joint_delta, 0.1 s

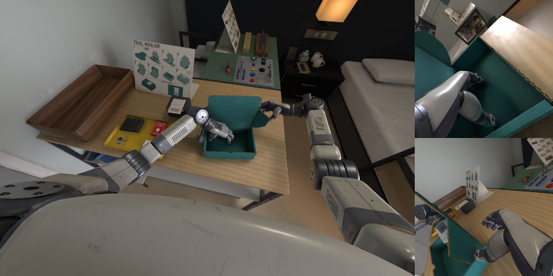R joints 46 17 -13 42 88 -86 -20, 621 -145 1017, -49 72 -49, 83 56 0, 63, tips 14 9 124, 21 86 125, 4 87 126, -13 87 122, -28 89 109. L joints 29 17 -40 84 57 -69 -54, 520 26 896, 8 0 -100, -10 99 -1, 89, tips 15 5 124, 21 -99 125, 4 -99 125, -13 -99 122, -28 -99 105. Torso joints 846. Base. Head 11 57. Camera 114 12 1544, 53 11 -84, 20 -98 0

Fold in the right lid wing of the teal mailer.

R505481478508493470486502t502497500i500499500m500499500r500499500l500499500 L495498498472506508477499t499499499i500500500m502500502r500500500l500500500 T499 B500500500
